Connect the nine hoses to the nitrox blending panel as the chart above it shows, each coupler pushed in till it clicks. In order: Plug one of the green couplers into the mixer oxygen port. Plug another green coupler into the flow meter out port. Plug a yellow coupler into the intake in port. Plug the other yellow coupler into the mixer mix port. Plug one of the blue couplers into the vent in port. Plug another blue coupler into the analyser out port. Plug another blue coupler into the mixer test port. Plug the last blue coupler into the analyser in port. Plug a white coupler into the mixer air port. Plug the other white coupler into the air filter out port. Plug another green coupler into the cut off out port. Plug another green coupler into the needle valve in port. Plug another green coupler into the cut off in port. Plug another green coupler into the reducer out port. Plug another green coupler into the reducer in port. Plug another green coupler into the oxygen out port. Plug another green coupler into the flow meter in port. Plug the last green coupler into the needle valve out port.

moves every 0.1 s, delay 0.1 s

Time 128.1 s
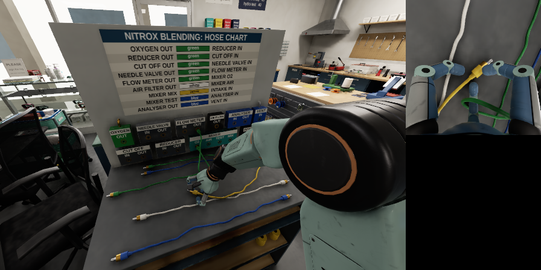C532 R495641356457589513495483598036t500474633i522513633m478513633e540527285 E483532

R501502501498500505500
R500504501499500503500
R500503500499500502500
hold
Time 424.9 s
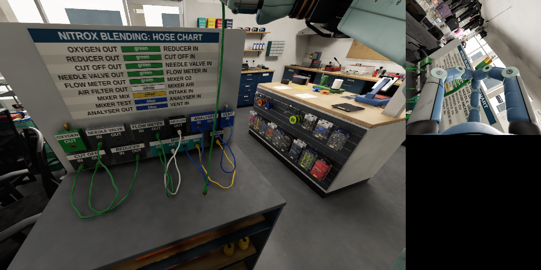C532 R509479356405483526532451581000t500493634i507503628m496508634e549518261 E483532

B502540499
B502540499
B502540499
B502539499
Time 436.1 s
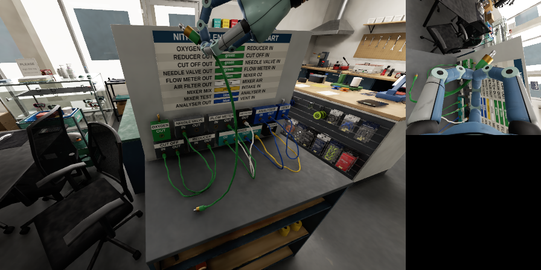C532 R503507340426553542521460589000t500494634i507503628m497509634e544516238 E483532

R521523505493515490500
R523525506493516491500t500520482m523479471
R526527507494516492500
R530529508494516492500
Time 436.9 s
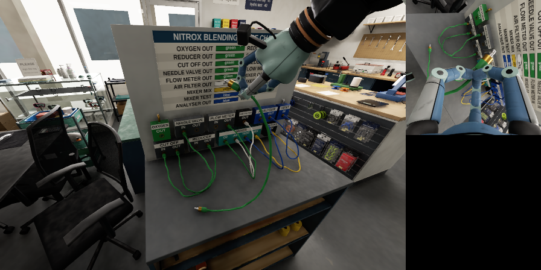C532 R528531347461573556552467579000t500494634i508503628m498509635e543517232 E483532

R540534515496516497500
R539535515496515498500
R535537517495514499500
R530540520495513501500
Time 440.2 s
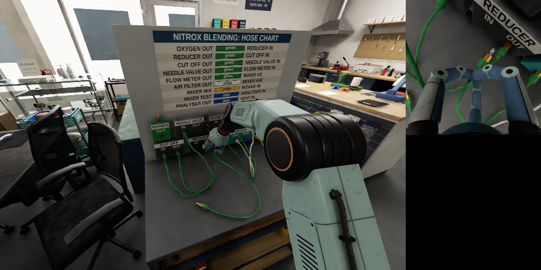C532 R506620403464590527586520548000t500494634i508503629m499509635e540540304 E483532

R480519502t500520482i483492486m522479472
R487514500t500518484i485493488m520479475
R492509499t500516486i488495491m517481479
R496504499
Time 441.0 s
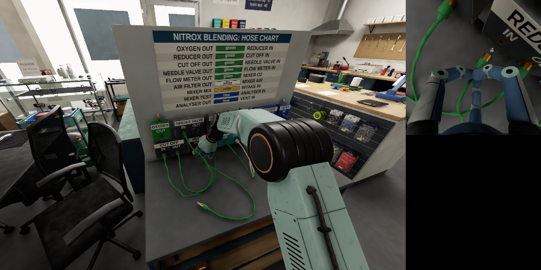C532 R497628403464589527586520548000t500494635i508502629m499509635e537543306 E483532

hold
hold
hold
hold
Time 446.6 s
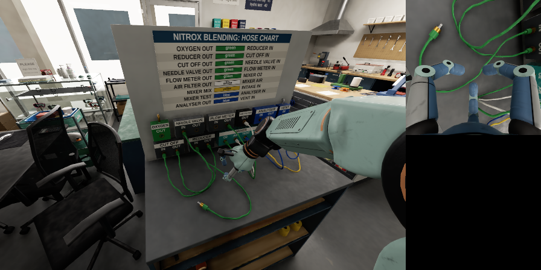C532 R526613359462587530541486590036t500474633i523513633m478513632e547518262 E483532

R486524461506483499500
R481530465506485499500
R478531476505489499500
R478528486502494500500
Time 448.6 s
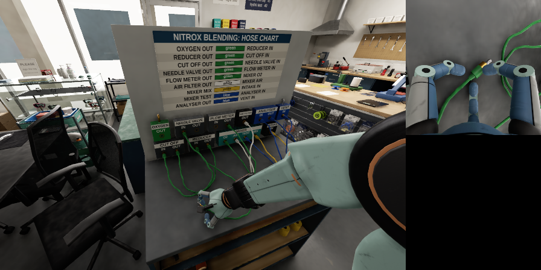C532 R506642338456585530515474595036t500475632i523513633m478513632e545520269 E483532

hold
R500502501t500504500m504497500
Rt500504500m504497500
Ri499500500m504497500
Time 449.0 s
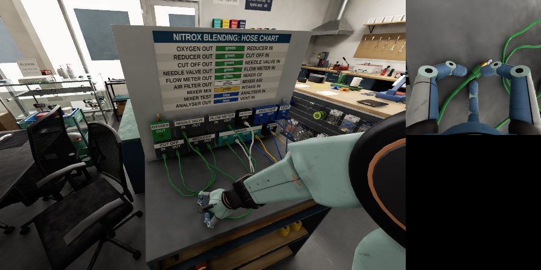C532 R506642338456585530515474595027t500479633i520511633m482510633e545520269 E483532

Rt500503500m504497500
Rt500504500m504497500
Rt500504500m505497500
Rt500504500i500499500m505498500
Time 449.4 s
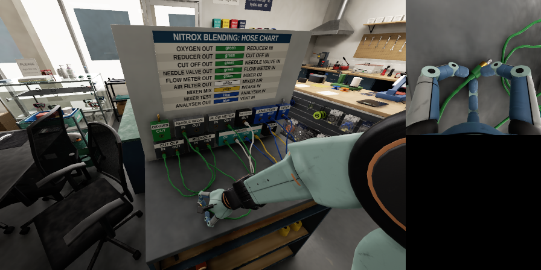C532 R506642338456584531515473595020t500484633i519511632m487507633e545520269 E483532

Rt500504500i500500501m501500500
Rt500504500
Rt500504500
Rt500502498i496498498m505497497
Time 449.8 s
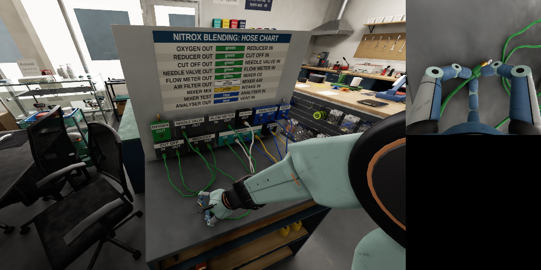C532 R506643338456584531515473595017t500488633i520512632m488507633e545520269 E483532

Ri495497498m506496496
hold
Rt500503498i495497498m506496496
hold
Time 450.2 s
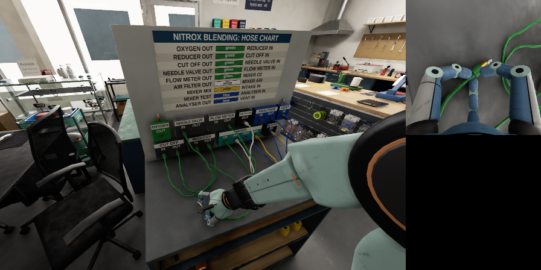C532 R506643338456584531515473595015t500488632i519511631m489507633e545520269 E483532

hold
R500496500
R500489500500500501500
R499480500
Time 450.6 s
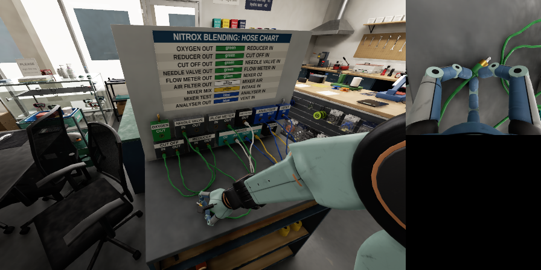C532 R506641338456584531515473595011t500488632i515509630m491506632e545520268 E483532

R497472501501501501500t500504498i498499500m505496497
R487464503500501503500i498499499m506496496
R475461506497501505500t500505497i497498499m507495495
R468462509494502504500t500506496i496498498m508495494
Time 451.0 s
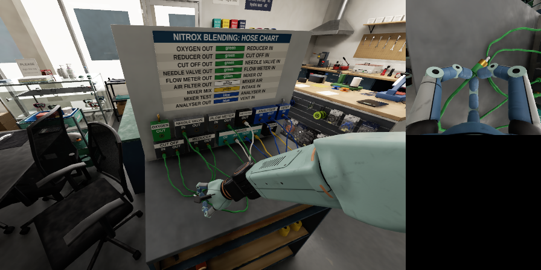C532 R501628340453582531518474595010t500489632i514508630m491506632e547518259 E483532

R464465512491503502500i496498498m509494494
R463468516490506500500t500507496i496498498m510493493
R464472521490509497500i495497498m510493492
R465475526491512495500t500508495i495497498m511492491
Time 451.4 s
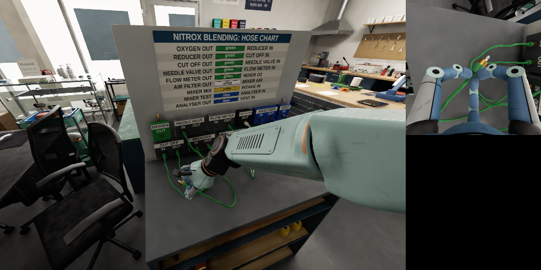C532 R486613345453585524524486596008t500489633i512507628m491506633e547518260 E483532

R469480529493514493500t500509494i495497498m512492490
R474485529496516493500t500510494i496498499m513491490
R478489529499517494500t500510493i497498499m513490489
R480491528501517494500t500511493i497498499m514489488
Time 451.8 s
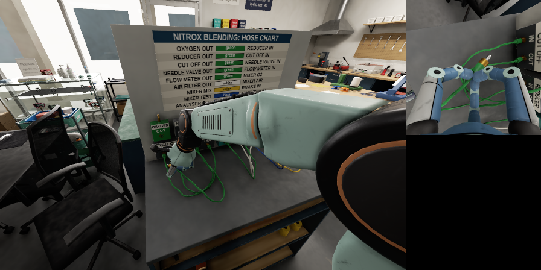C532 R472605359469592525545491589003t500491632i507504626m493508633e537523274 E483532

R481492528503518495500t500511492i496497498m515488487
R482493528504518496500
R482493529505517497500t500512491i494497496m516486485
R482494531507517498500t500513491i494496496m517486485
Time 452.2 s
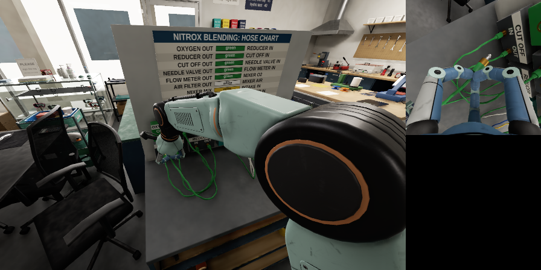C532 R464602372483592535566484574002t500491633i506504627m493508634e528529283 E483532

R482496532508516499500t500514490i493496495m518486483
R484498531506512500500m518485483
R488500529504507500500t500515489i492495494m519484481
R491502524t500515488i491495493
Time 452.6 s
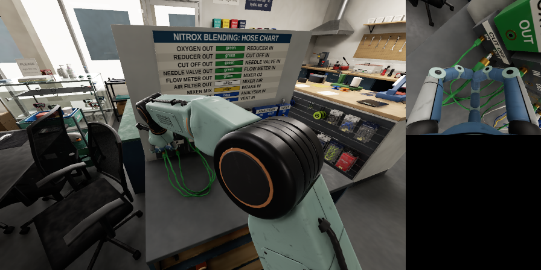C532 R458601386492589544577478559002t500492633i506504627m494509634e519537291 E483532

R494502517t500516488i490494493m520483480
R498501508t500517487i490494492m520483479
Rt500515489i492495494m518484482
R500500500
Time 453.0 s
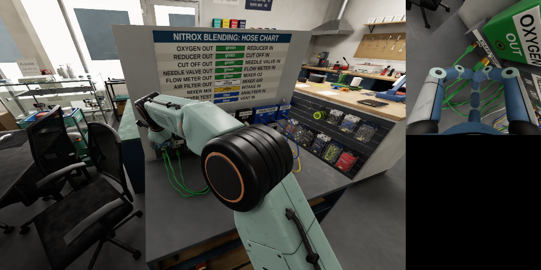C532 R456601390492589545578477559001t500492634i506504627m494509635e516541295 E483532

Rm519484481
Ri491495493
R499500502501501500500
R498500504501502500500
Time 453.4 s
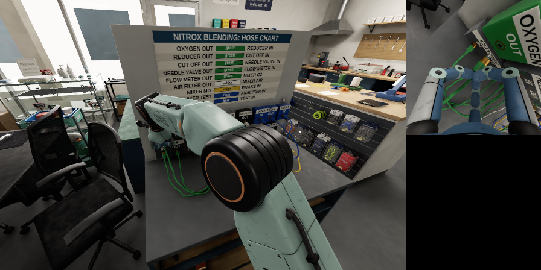C532 R456601390492589545578477559001t500492634i506504628m494509635e516541295 E483532

R497500505501502500500
R497500505501502500500
R498499505501502501500
R498500505501502500500
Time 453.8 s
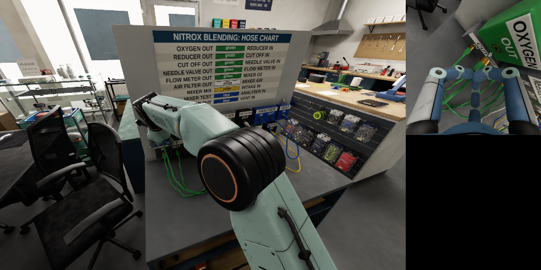C532 R455601393493588547580477555001t500492634i506504628m494509635e515543296 E483532

R498500505501502500500
R497500505
R498500505
R498500505
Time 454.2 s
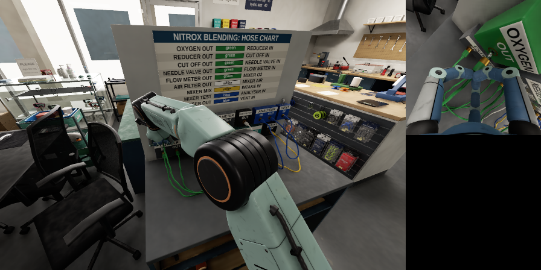C532 R454601395494588548581476554001t500492634i506504628m494509635e513545298 E483532

R498500506
R498500506
R499501505
R498500506t500517486i489494491m520483478
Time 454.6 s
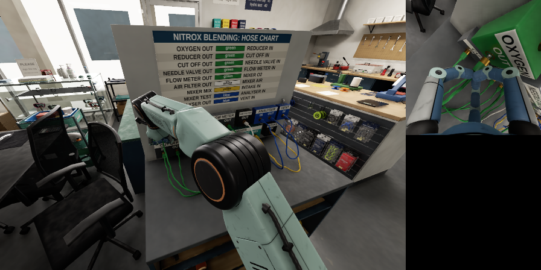C532 R453601397494587548581476554001t500492634i506504627m494509635e512548300 E483532

R498500508t500519485i487493489m522481475
R498501508t500520483i486491487m524480472
R498501508
R497501509
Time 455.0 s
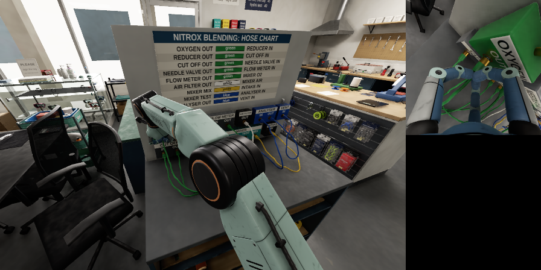C532 R453601399494588548581476554001t500492634i506504627m494509635e510550302 E483532

R497501510
R497501510
hold
hold
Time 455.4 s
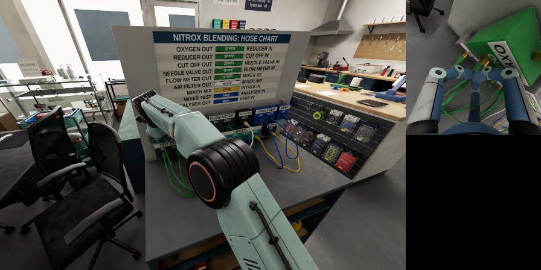C532 R452601401494588548581476554001t500492634i505504627m494509635e509552304 E483532

R499501504i487492489m525482473
R500500501t500512489i494495494m517487481
R500500499t500496496i507503502m499497493
R500500498t500484500i516509505m486505497
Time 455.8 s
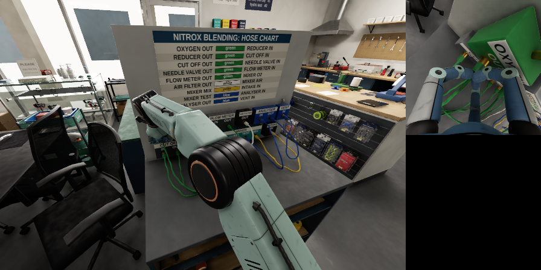C532 R453601400494587548581476554001t500491633i505503627m494509634e510551302 E483532

R500499497t500482502i516510506m483506499
R501499495t500487502i515509506m484505501
R502499495t500495500i512506504m493501501
R502498494t500500499i504502501
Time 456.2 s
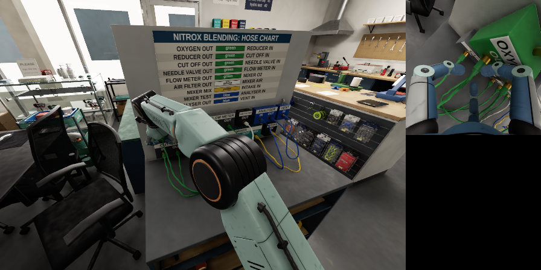C532 R453601398494587548581476554038t500474633i523514633m477513632e511548300 E483532

R503493492i500499499
R503488490i498498499m501500500
R504484488i498499500
R505480487
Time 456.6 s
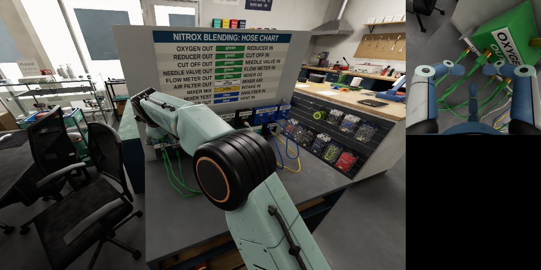C532 R454597394494587548581476554037t500474633i524513633m477513632e513545298 E483532

R505479487i499500500
R506479486
R512477482499500500500
R521475477
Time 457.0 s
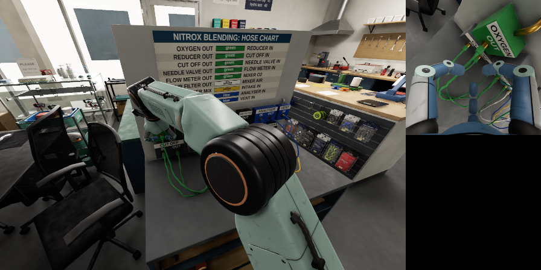C532 R458586387494587548581476554036t500474633i523513633m478513632e518537291 E483532

R530475474498498500500
R536477472496497499500
R540481473495496499500
R541485474495496499500
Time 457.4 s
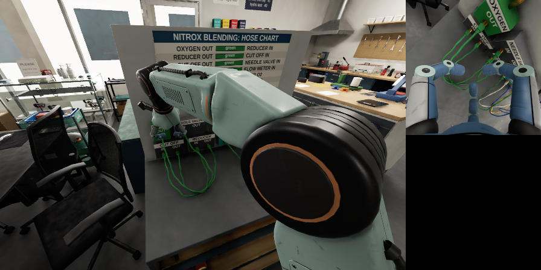C532 R472577375492589544578478558036t500474633i523513633m478513632e531526279 E483532

R543488474495496499500
R545489474495496498500
R546491475494495498500
R546492476494495498500
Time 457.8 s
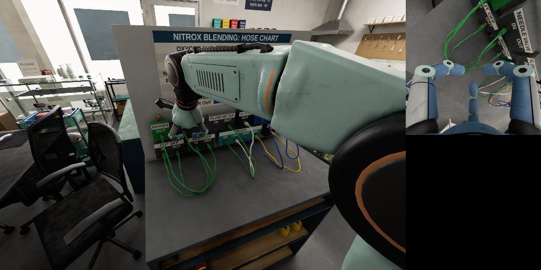C532 R492572364491592538574481565036t500474633i523513633m478513632e543520266 E483532

R545494477495496499500
R545495477495497499500
R539496480496497498500
R531497484497498498500
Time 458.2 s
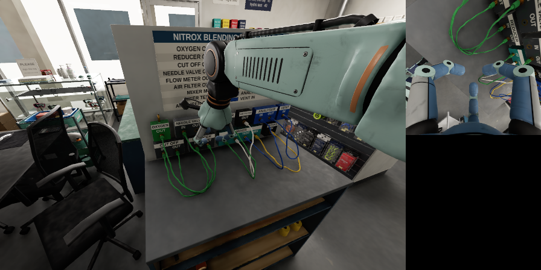C532 R510570354490594532570484570036t500474633i523513633m478513632e549517254 E483532

R523498489498499499500
R516499492
R508500496
R502499499
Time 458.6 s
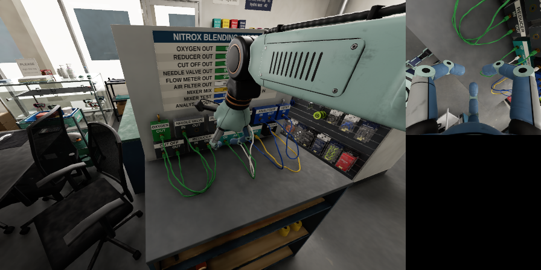C532 R518569350490595530569485571036t500474633i523513633m478513632e550516249 E483532

hold
hold
hold
B500499500
B500498500
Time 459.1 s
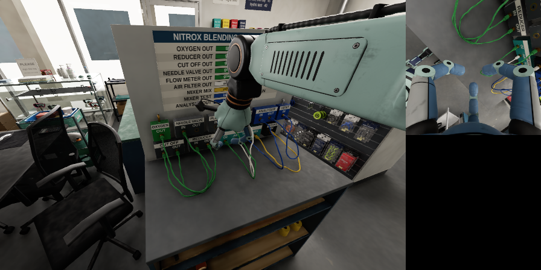C532 R518569350490595530569485571036t500474633i523513633m478513632e550516249 E483532

B500496500
B500494500
B500492500
B500490500
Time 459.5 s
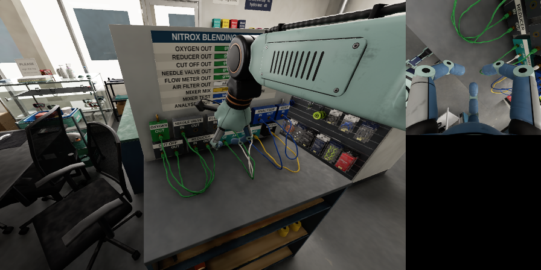C532 R518569350490595530569485571036t500474633i523513633m478513632e550516249 E483532

B499489501
B499488501
B500486500
B500484500
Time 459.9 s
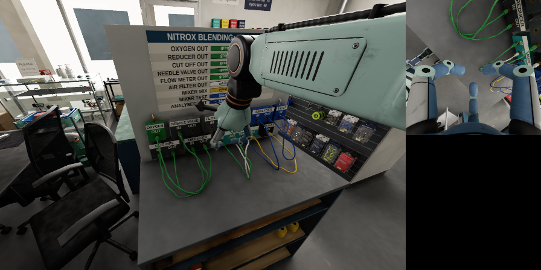C532 R518569350490595530569485571036t500474633i523513633m478513632e550516249 E483532

B499482500
B499481501
B499480501
B500478501
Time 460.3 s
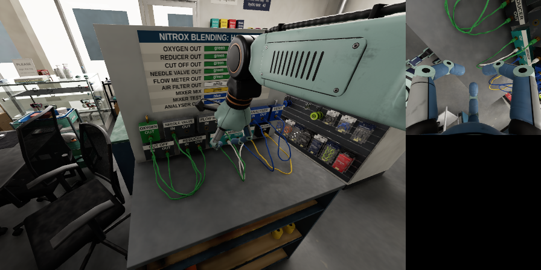C532 R518569350490595530569485571036t500474633i523513633m478513632e549516249 E483532

B500476500
B499475500
B499474501
B499473501
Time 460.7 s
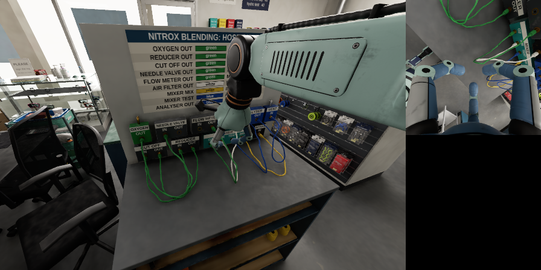C532 R518569350490595530569485571036t500474633i523513633m478513632e550516249 E483532

B499472501
B499470501
B499469501
B499468500
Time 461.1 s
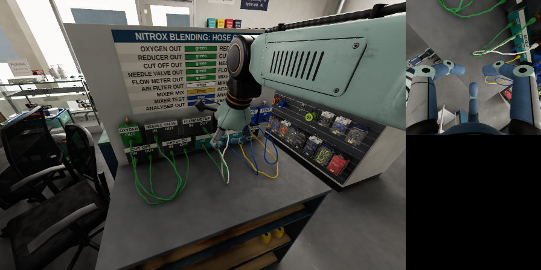C532 R518569350490595530569485571036t500474633i523513633m478513632e550516249 E483532

B499466500
B499466501
B499465501
B499464501
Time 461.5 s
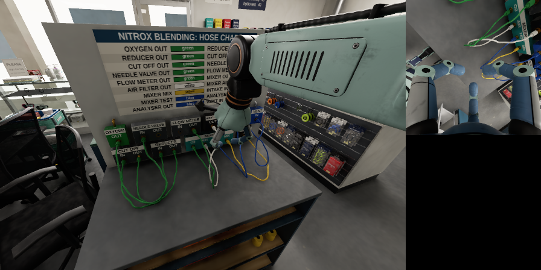C532 R518569350490595530569485571036t500474633i523513633m478513632e548516249 E483532

B499463501
B499463501
B499462501
B499461501
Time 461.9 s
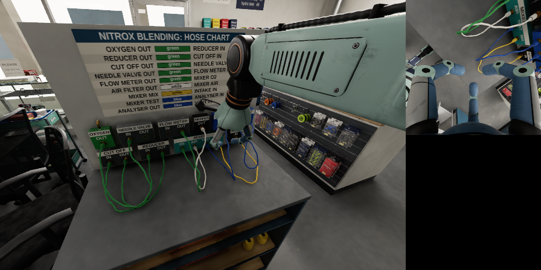C532 R518569350490595530569485571036t500474633i523513633m478513632e550516249 E483532

B499460501
B499460501
B498460501
B498459501
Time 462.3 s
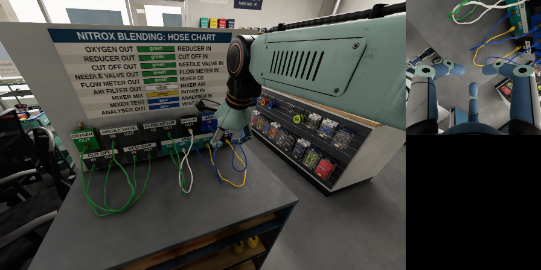C532 R518569350490595530569485571036t500474633i523513633m478513632e548516249 E483532

B499459501
B499459501
B499459501
B499459501
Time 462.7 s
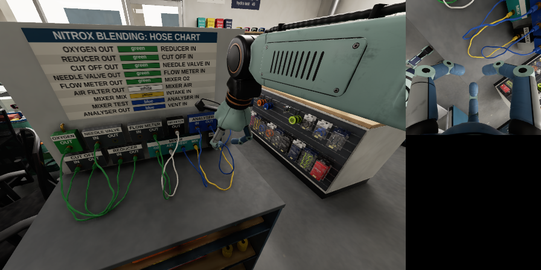C532 R518569350490595530569485571036t500474633i523513633m478513632e548516248 E483532

B499459501
B499459501
B499459502
B499460502
